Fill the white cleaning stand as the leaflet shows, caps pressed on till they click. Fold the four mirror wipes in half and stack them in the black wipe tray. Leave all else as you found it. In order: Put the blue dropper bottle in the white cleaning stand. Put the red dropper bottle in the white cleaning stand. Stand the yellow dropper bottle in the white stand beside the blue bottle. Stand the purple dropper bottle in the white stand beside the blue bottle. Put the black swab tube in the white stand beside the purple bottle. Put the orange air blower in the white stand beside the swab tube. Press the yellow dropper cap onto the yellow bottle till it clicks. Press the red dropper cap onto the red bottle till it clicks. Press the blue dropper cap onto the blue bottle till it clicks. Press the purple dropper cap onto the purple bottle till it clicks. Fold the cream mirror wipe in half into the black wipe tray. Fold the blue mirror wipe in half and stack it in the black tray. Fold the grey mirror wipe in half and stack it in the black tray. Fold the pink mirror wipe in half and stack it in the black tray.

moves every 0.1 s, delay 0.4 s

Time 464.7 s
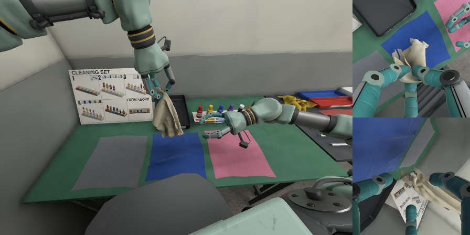C543 R530593329409541494459409497067t500458647i535521646m464520647e635560287 L489553336520598509598480499001t500509646i507495645m492495644e421507290 E483543

R480502504
R481502503
R484502502
R488501501
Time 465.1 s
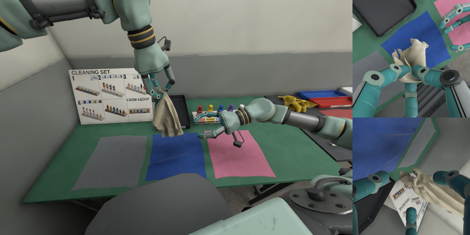C543 R524594330409541493459409497071t500456647i537522646m463522647e632566291 L489553336520598509598480499001t500509646i507495645m492495644e421507290 E483543

R491500501
hold
hold
hold
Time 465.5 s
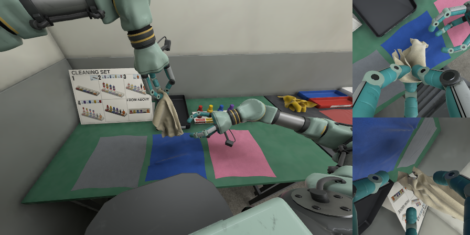C543 R518596332409541493459409497071t500456647i538522646m463522647e629571296 L489553336520598509598480499001t500509646i507495645m492495644e421507290 E483543

hold
hold
hold
hold
hold
